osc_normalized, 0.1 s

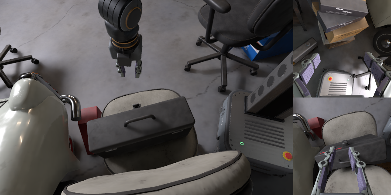R 209 -679 806, -8 -11 -99, -23 97 -9, 34. L 341 240 821, 64 -19 -74, 18 -90 39, 106. Camera 495 -504 1222, -44 -20 -87, -30 95 -7

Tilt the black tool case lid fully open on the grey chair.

[-0.013, -0.001, -0.009, -0.042, 0.025, 0.095, 0.39, 0.000, 0.000, 0.000, 0.000, 0.000, 0.000, -1.00]
